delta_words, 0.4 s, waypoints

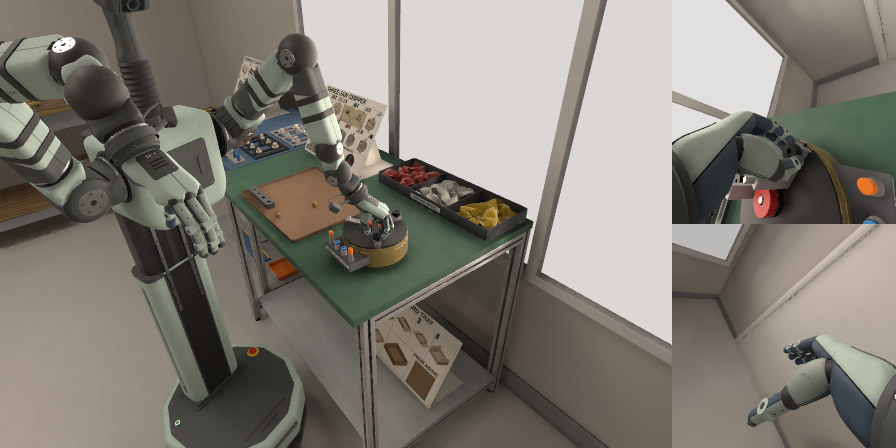R -216 304 474, 0 100 0, 81 0 -59, 81, tips 13 -10 103, 18 89 104, 3 89 105, -11 90 102. L 62 652 942, 0 100 0, -98 0 19, 17, tips 14 -24 104, 20 -53 105, 5 -54 105, -8 -34 54. Base. Camera 762, -4 54 84, 100 7 0

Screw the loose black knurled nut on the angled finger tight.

R away 1 tipaway 0 L right 1 away 1 cw 40 close 16t501477491i498512496m500510495r500500497 B500500500
